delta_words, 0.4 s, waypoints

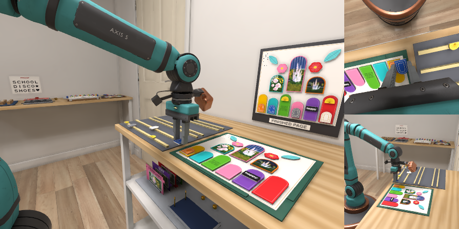R 30 199 502, -1 100 1, -62 -1 79, 29. Base. Camera 249, 0 23 97, 100 -1 0

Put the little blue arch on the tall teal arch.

R right 54 down 11 near 49 tipaway 0 close 6 B500500500
